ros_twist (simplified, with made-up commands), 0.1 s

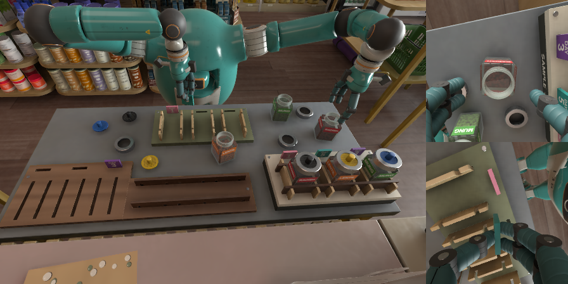R 317 -45 114, -5 10 -99, -94 32 8, 0, tips 0 -9 144, 12 9 146, -12 8 146. L 426 438 128, 1 -1 -100, 97 -26 1, 82, tips 0 50 145, 12 -49 147, -12 -49 147. Base. Camera 916 -33 595, -63 9 -77, 10 99 4

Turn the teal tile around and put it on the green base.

right_twist: {linear: {x: -0.048, y: 0.108, z: -0.050}, angular: {x: 0.06, y: -0.05, z: 0.70}}
right_gripper: {position: 0.000}
right_thumb: {thumb_x: 0.000, thumb_y: 0.000, thumb_z: 0.000}
right_index: {index_x: 0.000, index_y: 0.000, index_z: 0.000}
right_middle: {middle_x: 0.000, middle_y: 0.000, middle_z: 0.000}
left_twist: {linear: {x: 0.000, y: 0.000, z: 0.000}, angular: {x: 0.00, y: 0.00, z: 0.00}}
left_gripper: {position: 0.083}
left_thumb: {thumb_x: 0.000, thumb_y: 0.000, thumb_z: 0.000}
left_index: {index_x: 0.000, index_y: 0.000, index_z: 0.000}
left_middle: {middle_x: 0.000, middle_y: 0.000, middle_z: 0.000}
cmd_vel: {linear: {x: 0.000, y: 0.000}, angular: {z: 0.00}}
